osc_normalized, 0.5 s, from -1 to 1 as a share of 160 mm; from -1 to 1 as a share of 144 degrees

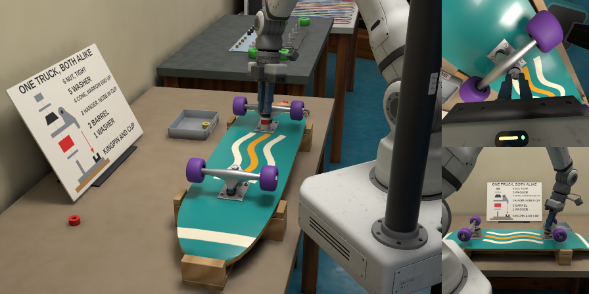R 560 61 955, -19 16 -97, -96 -25 15, 13. Base. Camera -651 718 1489, 83 -36 -43, -41 -91 -3

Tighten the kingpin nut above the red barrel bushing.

[0.009, 0.004, -0.005, -0.022, 0.021, -0.117, 0.49, 0.000, 0.000, 0.000]
